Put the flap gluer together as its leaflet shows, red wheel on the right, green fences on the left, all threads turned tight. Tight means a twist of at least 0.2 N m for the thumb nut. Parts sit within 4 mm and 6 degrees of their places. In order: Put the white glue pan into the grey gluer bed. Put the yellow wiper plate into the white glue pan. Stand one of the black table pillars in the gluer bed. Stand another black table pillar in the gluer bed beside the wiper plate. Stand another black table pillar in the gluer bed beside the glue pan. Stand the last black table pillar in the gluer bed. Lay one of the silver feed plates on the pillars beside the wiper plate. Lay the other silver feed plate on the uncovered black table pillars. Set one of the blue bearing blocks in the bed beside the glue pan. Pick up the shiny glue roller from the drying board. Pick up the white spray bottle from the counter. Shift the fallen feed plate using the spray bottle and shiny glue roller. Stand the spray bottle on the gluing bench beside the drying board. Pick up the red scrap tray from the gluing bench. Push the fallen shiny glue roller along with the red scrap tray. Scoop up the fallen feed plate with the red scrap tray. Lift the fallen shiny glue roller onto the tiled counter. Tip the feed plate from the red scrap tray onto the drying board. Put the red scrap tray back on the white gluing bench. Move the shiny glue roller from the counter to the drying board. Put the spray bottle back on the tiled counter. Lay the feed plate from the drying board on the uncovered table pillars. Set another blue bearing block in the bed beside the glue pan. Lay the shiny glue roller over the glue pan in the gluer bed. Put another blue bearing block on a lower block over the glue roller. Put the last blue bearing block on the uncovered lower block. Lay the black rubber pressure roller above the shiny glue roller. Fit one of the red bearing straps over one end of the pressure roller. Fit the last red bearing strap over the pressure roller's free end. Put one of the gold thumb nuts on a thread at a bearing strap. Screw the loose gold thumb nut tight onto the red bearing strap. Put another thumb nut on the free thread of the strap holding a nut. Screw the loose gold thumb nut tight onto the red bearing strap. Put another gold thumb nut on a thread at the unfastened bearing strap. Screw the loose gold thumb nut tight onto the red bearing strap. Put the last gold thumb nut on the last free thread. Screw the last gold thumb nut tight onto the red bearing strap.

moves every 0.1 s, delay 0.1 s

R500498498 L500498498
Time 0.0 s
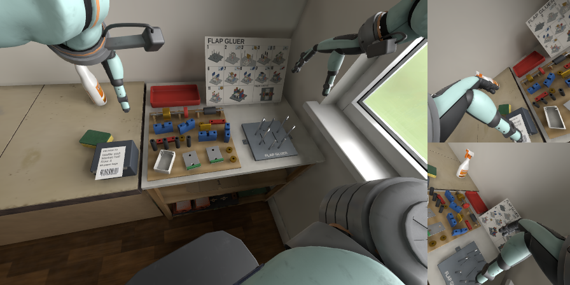C554 R566552337500600500455500589081t513490603i518589604m503590605e626525264 L461553316500600500545500411081t513510603i518411604m503410605e406526262 E473544

B505501498
R499498499 B517503492
L498500501 B532506485
B543508480
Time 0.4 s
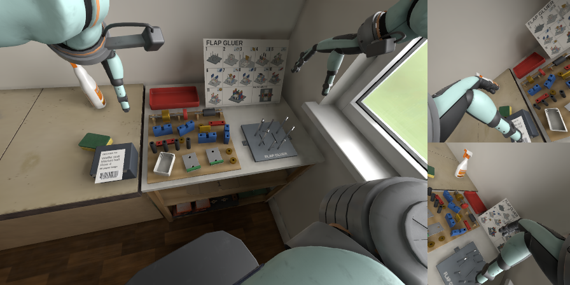C554 R565551338499600500455499589081t513490603i518589604m503590605e625525266 L460552316499600500545501411081t513510603i518411604m503410605e405526262 E473544

R495501505 B547509479
B543508481
B533506485
B517504492
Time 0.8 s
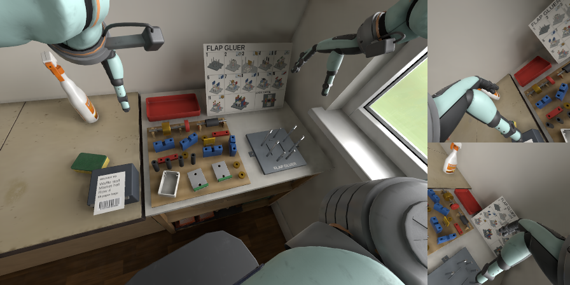C555 R566552337500600499455501589081t513490603i518589604m503590605e628524262 L461553315501600499545499411081t513510603i518411604m503410605e409526258 E473544

hold
hold
hold
hold
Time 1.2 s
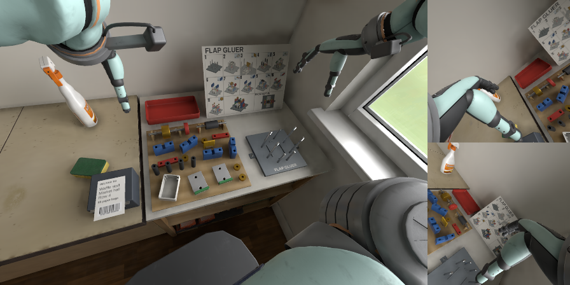C554 R566551337499600500455499589081t513490603i518589604m503590605e625526264 L461552315499600500545501411081t513510603i518411604m503410605e406525263 E473544

hold
hold
hold
hold
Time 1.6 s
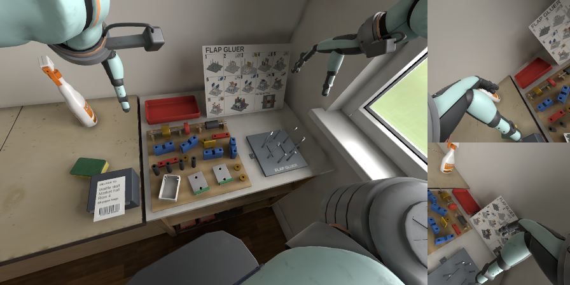C555 R566552337500600499455501589081t513490603i518589604m503590605e626525263 L461553315500600499545499411081t513510603i518411604m503410605e406526261 E473544

hold
hold
L499498500e500494498
R499500500 L499494499e501476492
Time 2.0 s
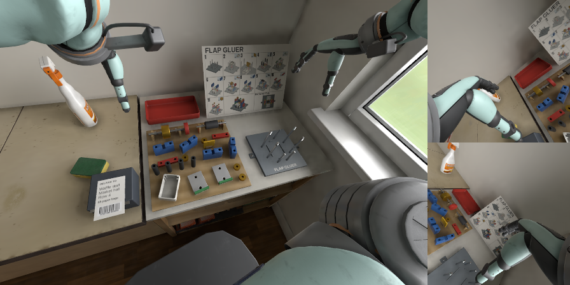C554 R566552337500600500455500589081t513490603i518589604m503590605e626525264 L461553316500600500545500411081t513510603i518411604m503410605e406526262 E473544

Re501491500 L500489497e501467488
Re502487500 L501485496501500500500e503466488
Re502483500 L500483497e504467488
Re502479501 L499481498e505467488
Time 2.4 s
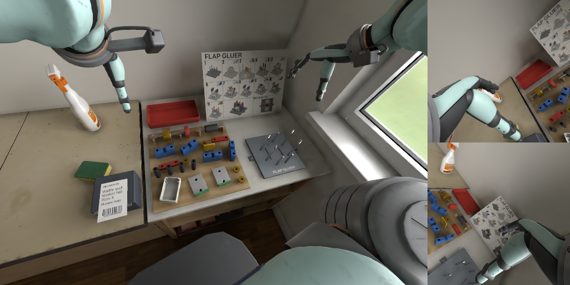C553 R565557340500600500455500589081t513490603i518589604m503590605e625527266 L460553318499600500545501411081t513510603i518411604m503410605e406518259 E473544

Re502479501 L499481499e506468490
Re502478501 L499481499e506470490
Re502479502 L499481499e506472492
R499498498e502479502 L499481499e506473492
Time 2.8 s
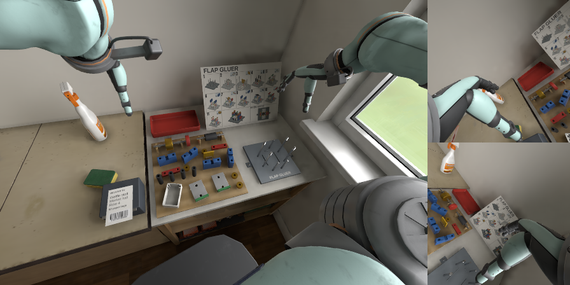C551 R562567345500600499455500589081t513490603i518589604m503590605e624528271 L457555322500600500545500411081t513510603i518411604m503410605e406513258 E473544

Re501480502 L499484499e506476494
Re500484503 L499486499e505480495
R500498499e500488502 L499489499e505483496
R500497499e500492502 L499493499e504487497
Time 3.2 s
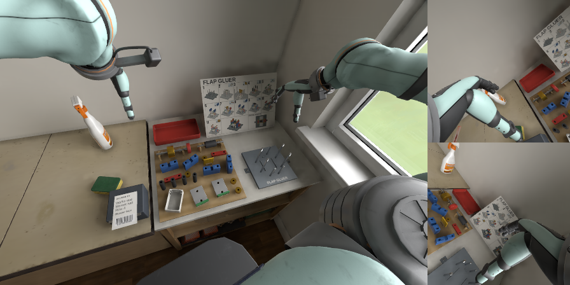C550 R560575348500600500455500589081t513490603i518589604m503590605e622528275 L455557326500600500545500411081t513510603i518411604m503410605e406510259 E473544

Re500496501 Le503492498
L500497499
hold
hold
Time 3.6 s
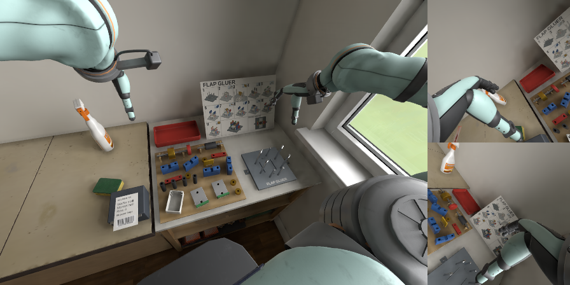C549 R559577349500600499455500589081t513490603i518589604m503590605e622527276 L455557327500600500545500411081t513510603i518411604m503410605e407507258 E473544

L499498498
hold
L496500494
L490502488
L481506479
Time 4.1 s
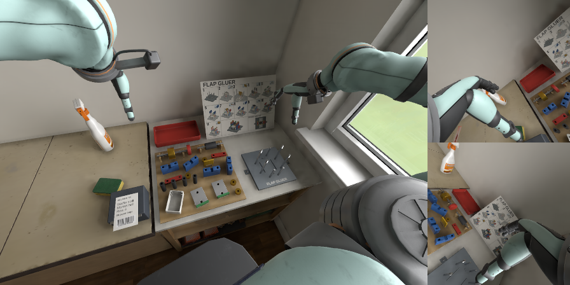C549 R559577349500600500455500589081t513490603i518589604m503590605e622527276 L454557326500600500545500411081t513510603i518411604m503410605e406507257 E473544

L472509470
L467511465499500500500
R499498498 L465513462
L465513462
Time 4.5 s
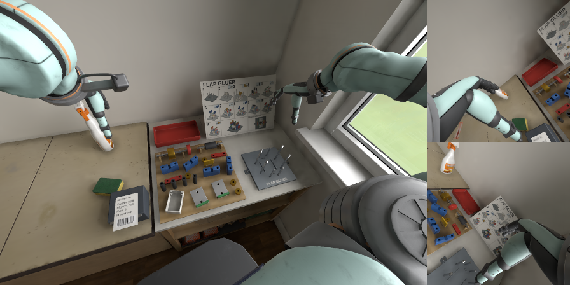C549 R559577349500600500455500589081t513490603i518589604m503590605e622527276 L443562315500600500545500411081t513510603i518411604m503410605e395509247 E473544

L465513462
L464513462
L464512462
L464512462
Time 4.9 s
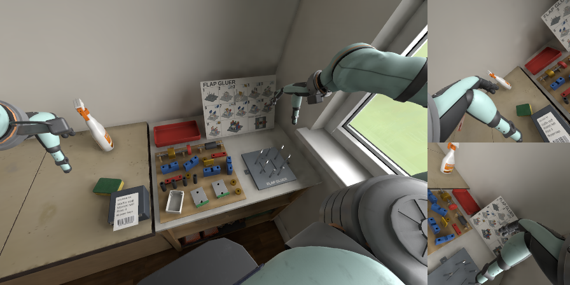C549 R560577349500600500455500589081t513490603i518589604m503590605e622527276 L428568299500600500545500411081t513510603i518411604m503410605e382514228 E473544

L464513462
L472510470
L484505481
L490503488
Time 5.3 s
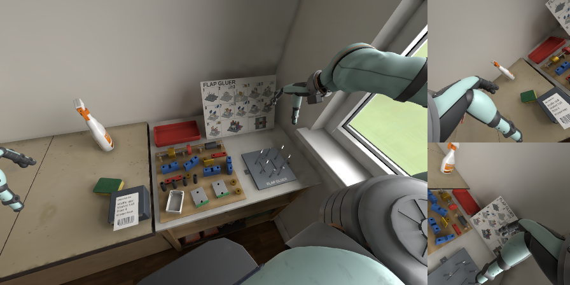C549 R560577349500600500455500589081t513490603i518589604m503590605e623527276 L413574284500600500545500411081t513510603i518411604m503410605e376520206 E473544

L491503490
L491503490e498509484
L491503490e496515485
L490503489500500499500e496523486
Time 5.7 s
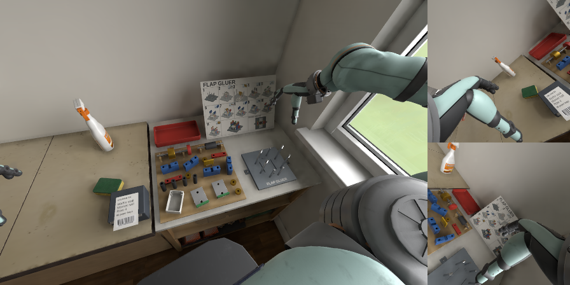C549 R559577349500600500455500589081t513490603i518589604m503590605e622527276 L409576279500600500545500411081t513510603i518411604m503410605e375523197 E473544

L488503487e496528481
L484505483e501521474
L482506480e508503467
L482506479500499501500e516480467
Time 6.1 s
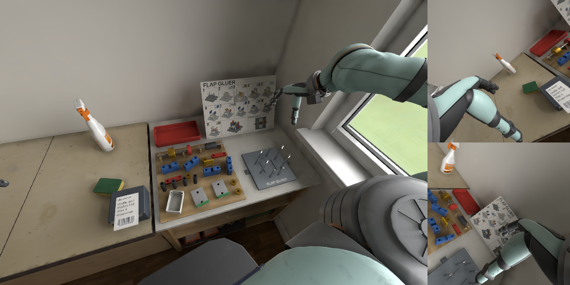C549 R560577349500600500455500589081t513490603i518589604m503590605e622527276 L403579274501600500545499411081t513510603i518411604m503410605e375532188 E473544

L479508476
L473511469500500500500
L468511465
L468510465
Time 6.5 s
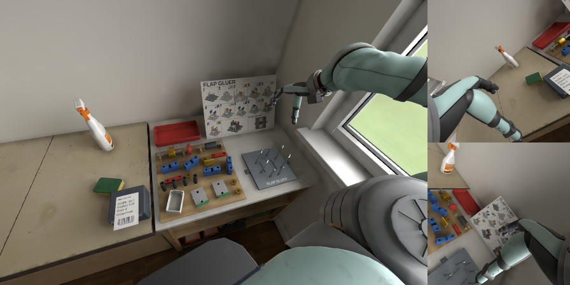C549 R560576349500600500455500589081t513490603i518589604m503590605e622527276 L393583263500600499546499411081t513510603i518411604m503410605e388514174 E473544

L473509471
L481507479
L488503488
L496500495
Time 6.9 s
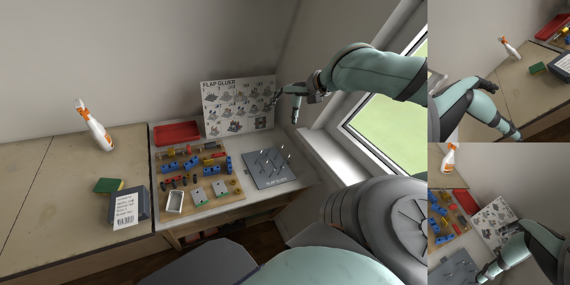C549 R559577349500600500455500589081t513490603i518589604m503590605e622527277 L381587250500600500546500411081t513510603i518411604m503410605e399503169 E473544

hold
hold
hold
hold
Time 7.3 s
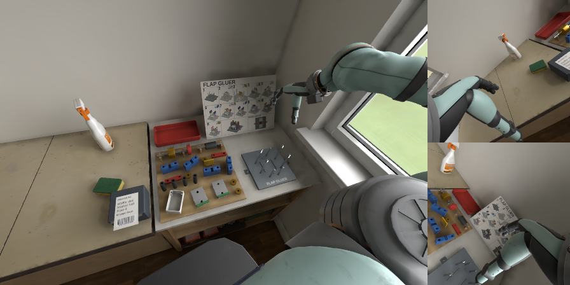C549 R559577349500600500455500589081t513490603i518589604m503590605e622527277 L380588249500600500546499411081t513510603i518411604m503410605e400502168 E473544

hold
L500498499
hold
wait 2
R498499500500499499500
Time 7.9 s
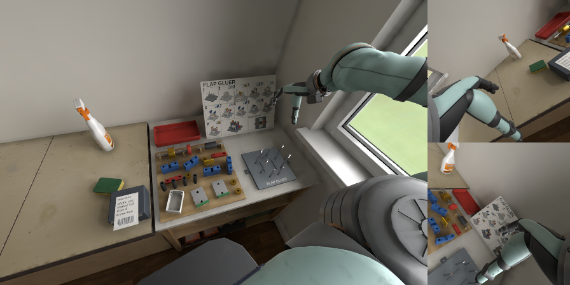C549 R559577349500600500455500589081t513490603i518589604m503590605e622527277 L380588249500600500546499411081t513510603i518411604m503410605e400502169 E473544

R493501501500496496500
R487505503500493493500
R478509505500489490500
R469514505500485488500
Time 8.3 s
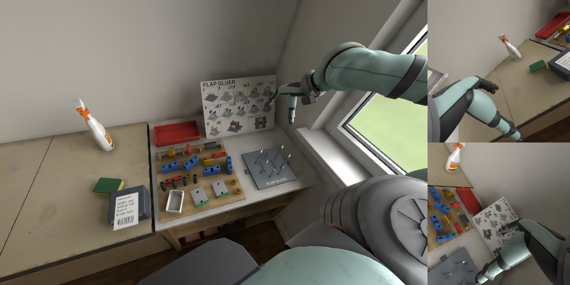C549 R556578350506600500450503586081t513490603i518589604m503590605e620526282 L380588249500600500546499411081t513510603i518411604m503410605e400502169 E473544

R461521502500481487500
R452527498500478488500e470504552
R443532493500476490500e464514555
R437538484499475493500e460528554
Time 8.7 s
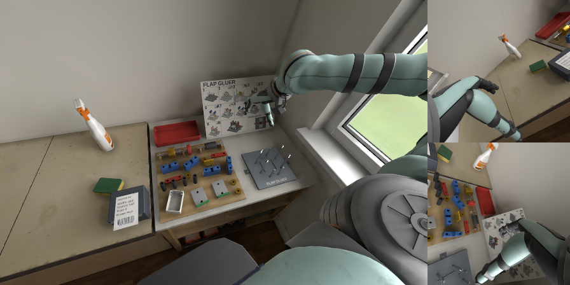C549 R540588352525597504429515569081t513490603i518589604m503590605e610525302 L380588249500600499546499411081t513510603i518411604m503410605e400502168 E473544

R432540474498474497500e457538550
R431540465497475501500e455549541
R432536457496478504500e455556532 L501498498
R435530452495481508500e457563520 L501498498
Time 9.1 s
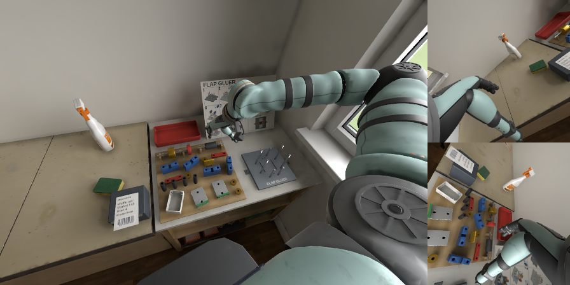C549 R511606342528595511410522537081t513490603i518589604m503590605e591541324 L380588249500600499546499411081t513510603i518411604m503410605e400502168 E473544

R441523450494484510500e461563509
R449516451493488511500e465558500
R457510456494491511500e471553494
R466505464494494510500e476545490
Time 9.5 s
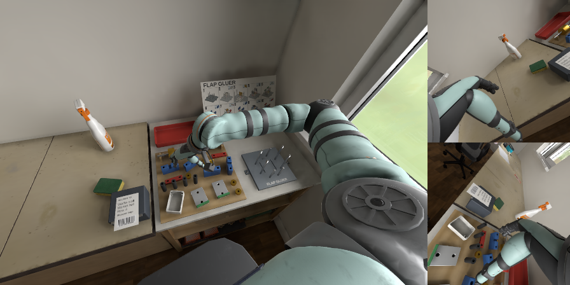C549 R484617321514599507402513512081t513490603i518589604m503590605e573568329 L380588249500600499546499411081t513510603i518411604m503410605e401502168 E473544

R475501473495496509500e483535489
R484499481497498506500e489524491
R493499490498499503500
R498498496
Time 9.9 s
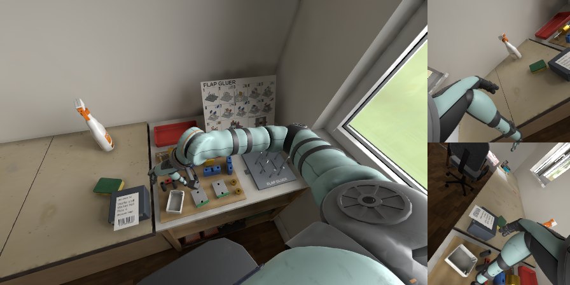C549 R471619308502600501400501505081t513490603i518589604m503590605e564583325 L380588249501600500546499411081t513510603i518411604m503410605e401502168 E473544

R501499499500500501500
R501499500
hold
hold
